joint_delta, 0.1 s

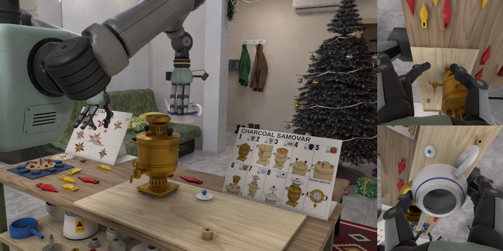R joints 129 20 -124 87 -74 37 -56, 581 -152 379, 0 -1 -100, -89 -46 1, 104, tips 0 -63 145, 23 78 145, 0 59 147, -23 78 145. L joints 126 35 -130 107 -65 23 -27, 526 223 281, 0 -1 -100, 100 -5 0, 40, tips 0 30 145, 23 -100 131, 0 -28 146, -23 -100 131. Torso joints 789. Base. Camera -381 -818 536, 82 54 -19, 55 -83 1

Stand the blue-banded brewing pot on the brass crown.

R508419491421504549430485t500524502i500501500m500462498r500501500 L501501500501500500500499t500500501i500498498m500500500r500498498 B500500500
